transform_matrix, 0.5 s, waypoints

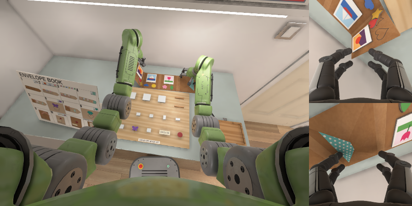R 678 -245 34, 45 2 -89, 40 89 22, 86, tips 18 -51 146, 18 51 146, -18 51 146, -18 -51 147. L 712 121 130, 39 9 -92, -61 77 -19, 39, tips 19 26 146, 18 -28 146, -18 -28 146, -18 28 146. Base. Head 0 60. Camera 99 0 688, 50 0 -87, 0 -100 0
right matrix: -0.799 0.401 0.449 0.678 0.459 0.888 0.022 -0.245 -0.390 0.223 -0.894 0.034; gripper: 0.086; thumb: 0.018 -0.051 0.146; index: 0.018 0.051 0.146; middle: -0.018 0.051 0.146; ring: -0.018 -0.051 0.147
left matrix: -0.693 -0.607 0.389 0.712 -0.629 0.773 0.086 0.121 -0.353 -0.185 -0.917 0.130; gripper: 0.039; thumb: 0.019 0.026 0.146; index: 0.018 -0.028 0.146; middle: -0.018 -0.028 0.146; ring: -0.018 0.028 0.146
base: 0.000 0.000 0.000
head: -0.001 1.050

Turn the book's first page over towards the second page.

right matrix: -0.799 0.400 0.449 0.678 0.460 0.887 0.029 -0.245 -0.387 0.230 -0.893 0.030; gripper: 0.084; thumb: 0.019 -0.049 0.147; index: 0.018 0.052 0.146
left matrix: -0.692 -0.609 0.387 0.704 -0.632 0.771 0.082 0.046 -0.349 -0.188 -0.918 0.131; thumb: 0.019 0.027 0.147
head: -0.001 1.048
